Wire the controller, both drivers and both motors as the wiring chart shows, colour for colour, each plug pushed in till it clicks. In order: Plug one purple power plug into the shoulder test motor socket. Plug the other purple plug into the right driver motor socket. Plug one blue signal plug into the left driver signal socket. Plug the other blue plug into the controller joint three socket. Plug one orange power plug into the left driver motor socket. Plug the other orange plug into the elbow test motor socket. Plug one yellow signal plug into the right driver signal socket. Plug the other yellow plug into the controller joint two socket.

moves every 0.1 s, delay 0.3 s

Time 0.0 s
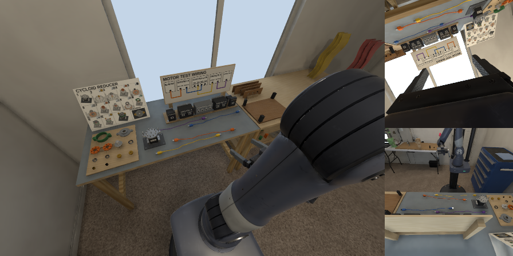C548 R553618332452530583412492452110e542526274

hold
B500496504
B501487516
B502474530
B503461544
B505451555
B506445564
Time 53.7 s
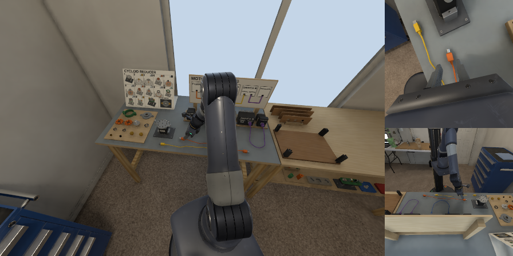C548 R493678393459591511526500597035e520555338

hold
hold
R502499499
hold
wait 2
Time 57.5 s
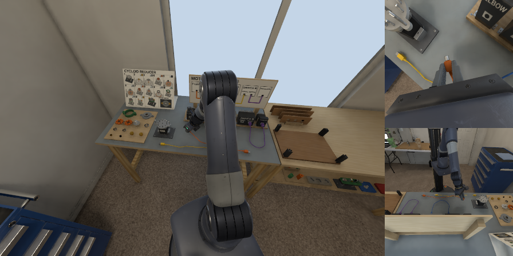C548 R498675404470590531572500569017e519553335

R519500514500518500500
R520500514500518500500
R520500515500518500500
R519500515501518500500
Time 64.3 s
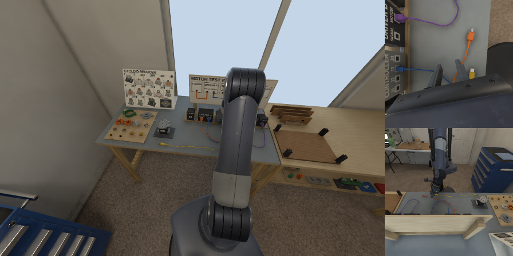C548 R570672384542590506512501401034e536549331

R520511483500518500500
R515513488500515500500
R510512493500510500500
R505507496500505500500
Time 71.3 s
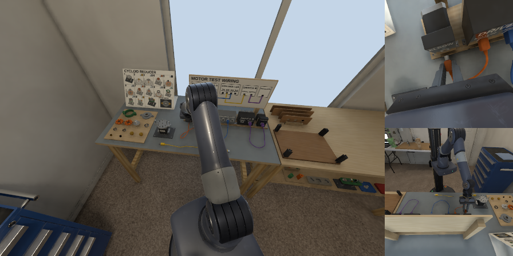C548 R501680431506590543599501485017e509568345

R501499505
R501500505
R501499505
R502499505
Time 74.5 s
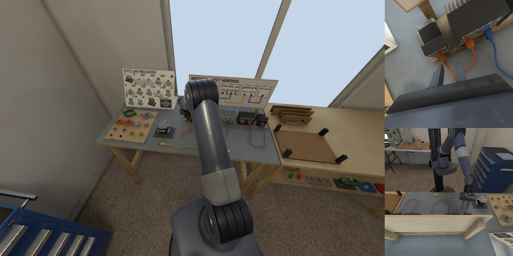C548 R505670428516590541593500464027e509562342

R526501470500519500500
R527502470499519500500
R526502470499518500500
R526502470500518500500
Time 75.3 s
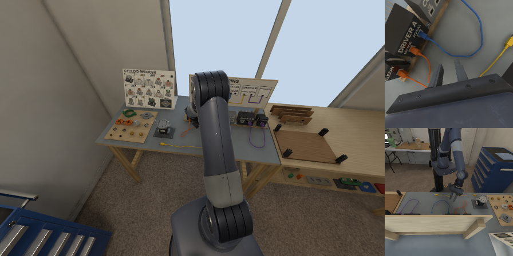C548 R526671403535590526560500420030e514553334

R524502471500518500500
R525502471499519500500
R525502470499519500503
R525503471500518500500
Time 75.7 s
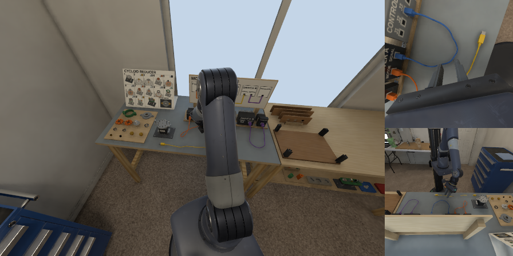C548 R536672389540590516535500406030e517549332

R523506474500518499500
R521511478500518499500
R517514484500515500500
R512513491500511500500
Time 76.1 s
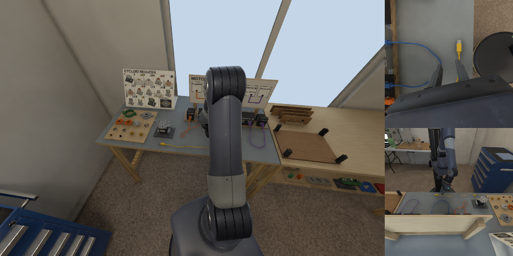C548 R546673377543590504508500400033e522547330

R507509496499507500500
hold
R501501499500501500500
hold
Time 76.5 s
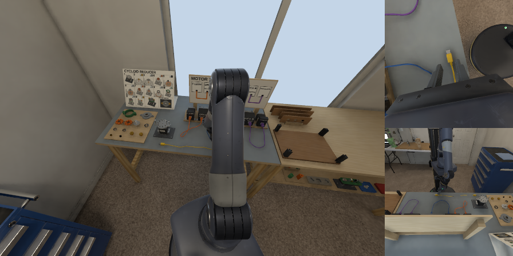C548 R553679371543590495488500401033e526550333

hold
R502502500
R504506499
R506512499
R508515498
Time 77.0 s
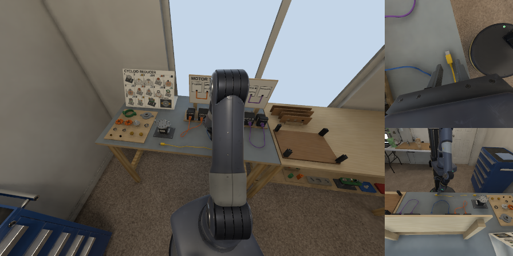C548 R553679371543590493486500401033e526551334

R508515498
R506512499
R504508499
R503505499501500500500
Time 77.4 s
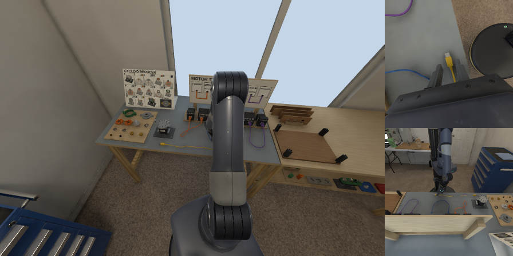C548 R555684370543590493486500401033e528554337

hold
hold
hold
R500499500500500500467
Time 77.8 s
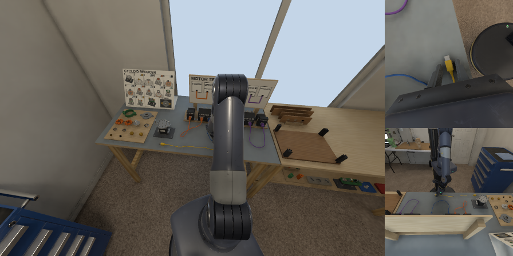C548 R557689370543590494486500401033e529557340

hold
hold
hold
R501500499
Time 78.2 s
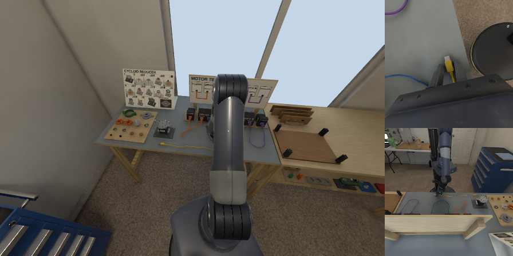C548 R557689370543590494486500401023e529557340

hold
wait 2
R501494500500499500500
R502488501500497500500
R504481503500491500500
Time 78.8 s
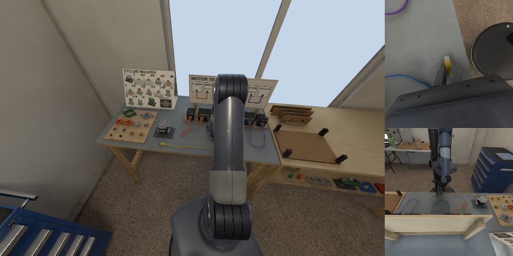C548 R558689370543590494486500401014e529557340

R507478506500486500500
R509478509500484500500
R510480511500482499500
R512485513500482499500
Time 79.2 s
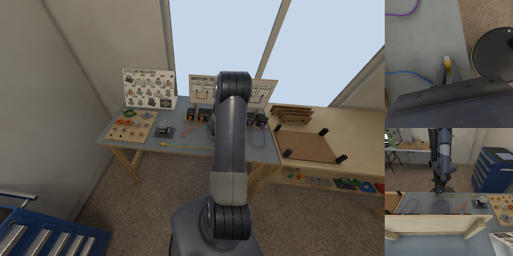C548 R559683371543590498495500400014e530554336

R514489515500483500500
R516493517501482500500
R517496518501482500500
R518498520500482499500
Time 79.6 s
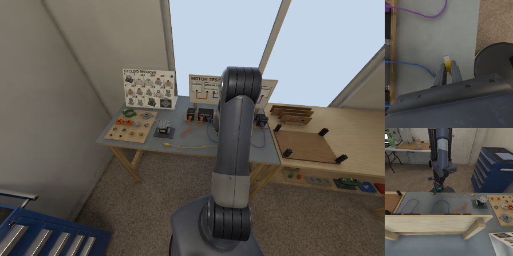C548 R564675377543590509522500402014e532548331

R518499521500482499500
R518500520500483500500
R518500521501483500500
R518500520501482500500
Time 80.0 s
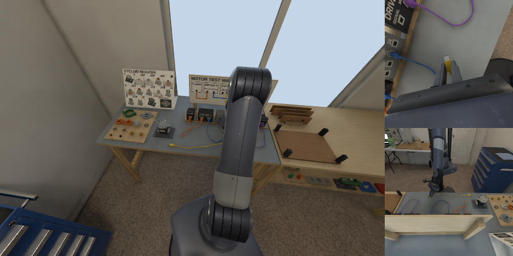C548 R571674385539590520547499412014e538548330

R518499519500482500500
R518499520500482499500
R517500520500482499500
R518499521500482500500
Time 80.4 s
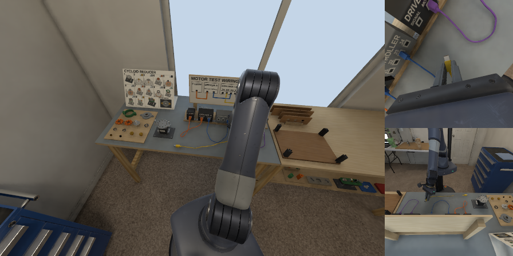C548 R579675394531590530569500428014e544550331

R518499520500482500500
R517501519500481499500
R515502519501481499500
R512505520501481500500
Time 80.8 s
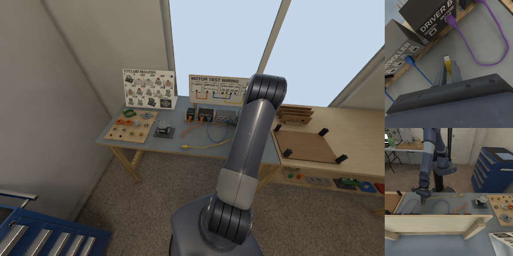C548 R587675403522590537585500448014e551554332

R508508519500483500500
R505509517500487499500
R502507515501490499500
R501503510
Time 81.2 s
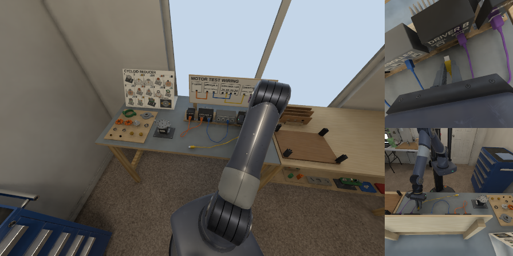C548 R594677411511590542596500473014e558560335

R501500505500499500500
hold
hold
hold
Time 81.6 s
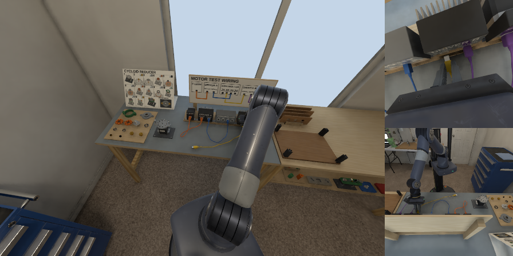C548 R595680417507590543599500485014e561567338

R499499500
R498499501500499500500
R498499502499499500500
R499499504
R499499505
R500499505
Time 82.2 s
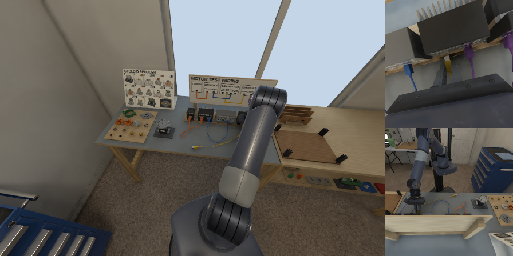C548 R595680418506590543599500486014e561567339

R501499505
R500499506
R500499506
R500499507
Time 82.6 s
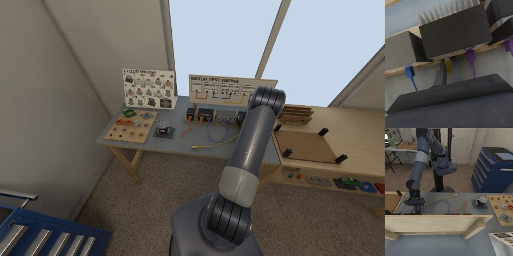C548 R595680420506591542599500486014e561569340

R500499508
R501499510
R501499511502500500500
hold
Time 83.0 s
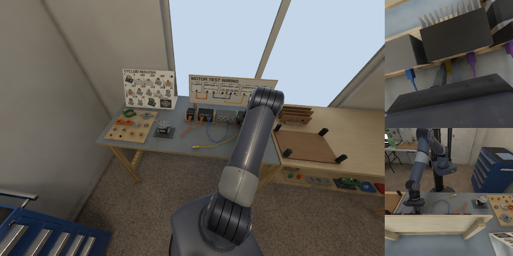C548 R595680421506591541599500486014e561570341

R500499504
R500499502
R499499499
R499499497
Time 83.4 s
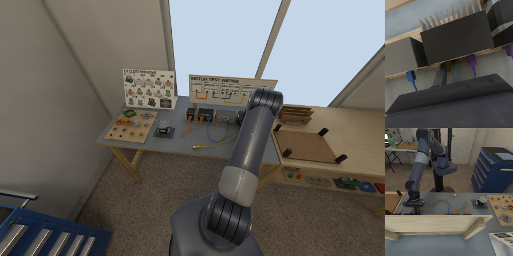C548 R595680423506591540599500485014e561571342

hold
hold
R499499497500500500511
hold
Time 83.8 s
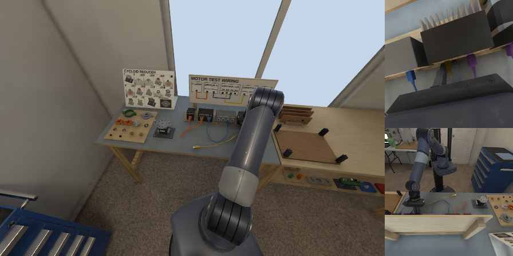C548 R595680422507590542599500485014e561570340

hold
hold
hold
R499494497500499500500
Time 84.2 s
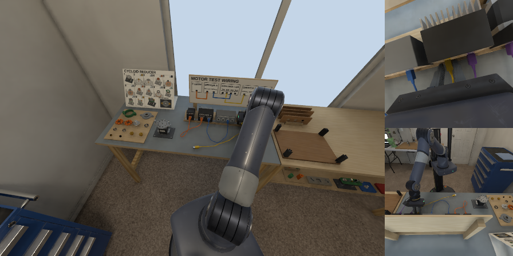C548 R595680421507590542599500485025e561570340

R498488494500497500500
R497481490500492500500
R495478488500486500500
R488483486501483500500
R481490485501483499500
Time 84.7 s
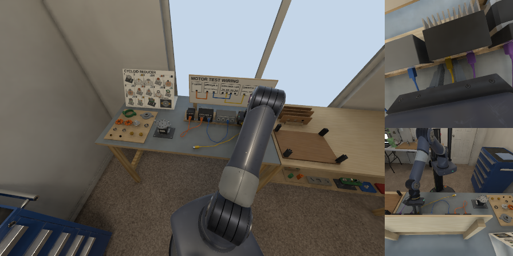C548 R595678420506590542599500487025e561568339

R474495484500482499500
R470498484500482500500
R470501484500482500500
R469501483500482500503
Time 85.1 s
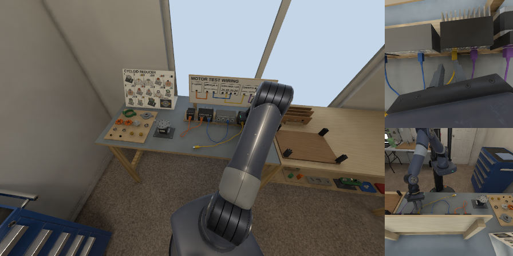C548 R590671415496590543599499510025e560561334

R468501482500482500500
R468501482500481499500
R469501483500481499500
R468501482500482500500
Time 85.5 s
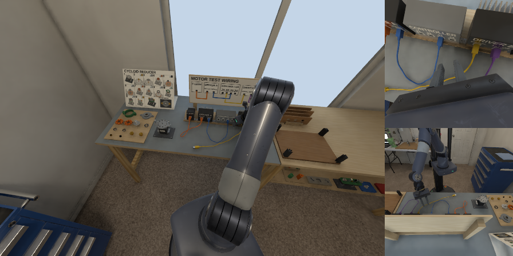C548 R576671408485590540593499537028e557556332

R468501482500482500500
R469501482500482500500
R469501482500482500500
R469501482500481500503
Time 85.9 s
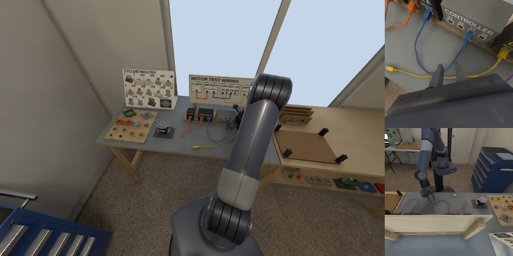C548 R562671401475590535579498561028e553553330

R469501482500482500500
R470501482500483500500
R470501482500482500500
R470501482501482500500
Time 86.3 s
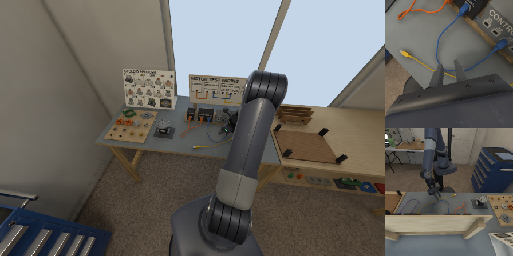C548 R548672394466590527559498581029e548551330

R469501481500481500500
R470501482500482499500
R472504483500482499500
R473506484500482500500
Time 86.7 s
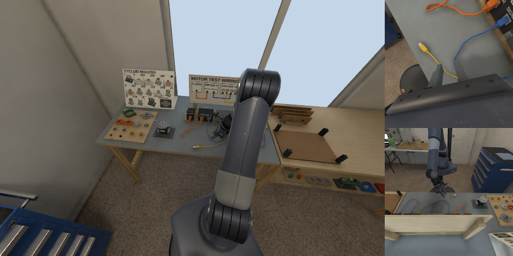C548 R535672387460590517535497594031e543549330

R477510487500483500500
R481512490500484500500
R487512494500487500500
R492509496500491500500
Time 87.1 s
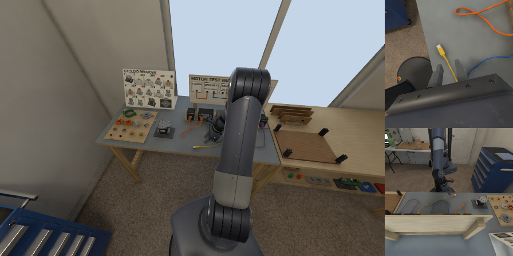C548 R522674380458590506508497600031e537549331

R497504498
hold
hold
R499503500501500500500
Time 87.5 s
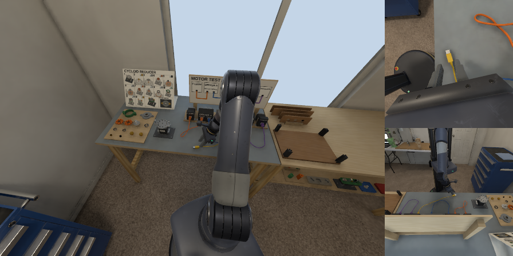C548 R516679377458591497488497599031e534553335

R496508500501499500500
R493513500
R492516501
R492515500
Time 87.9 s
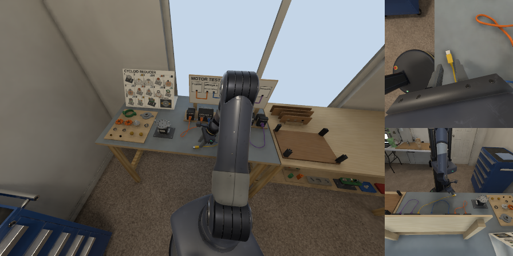C548 R515680377458591498487497599031e534553336

R493513499
R495509499501499501500
R498505499
R500502499500500500500
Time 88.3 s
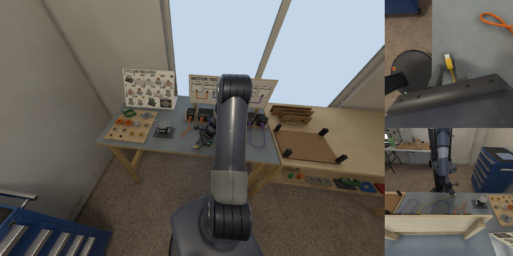C548 R512687378458591497487497599031e532557340

hold
hold
R500499500500500500469
hold
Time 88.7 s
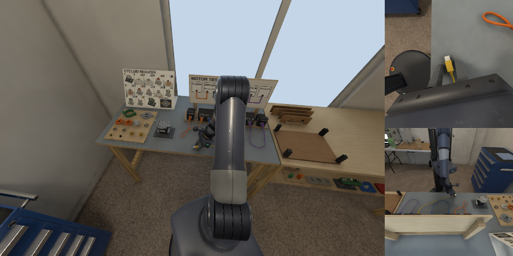C548 R511689377457590497486496599031e532559341

hold
R500500499
hold
hold
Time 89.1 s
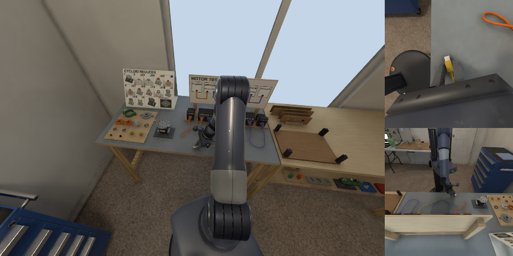C548 R511689378457590497486496599016e532559341

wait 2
R501494500500502500500
R502487500500504500500
R505482503500509500500
R508479506500514501500
R510479508500517501500
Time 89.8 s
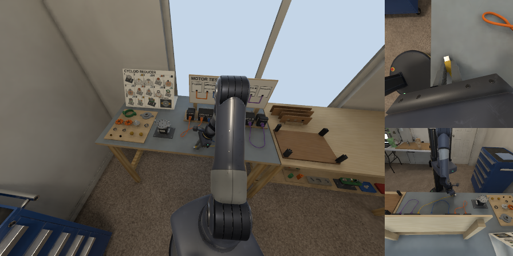C548 R511688378457590498487496599014e532559341

R511482508500517500500
R513485509500517500500
R515488511500518501500
R516492512500518501500
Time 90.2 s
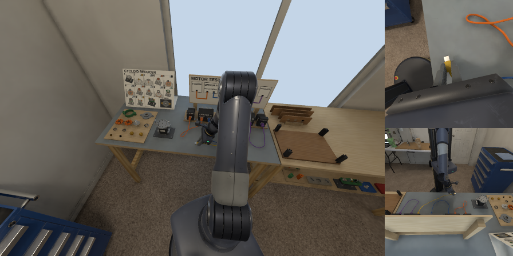C548 R514680380457590506506496600014e533553335

R517495513499518500500
R518497515499518500500
R519499516500518500500
R520500516500518500500
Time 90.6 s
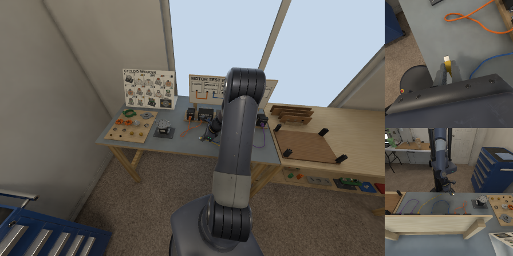C548 R520675385460590517532497595014e536549331

R520500515500518500500
R520500515500518501500
R520499516500518501500
R520499515500517500500
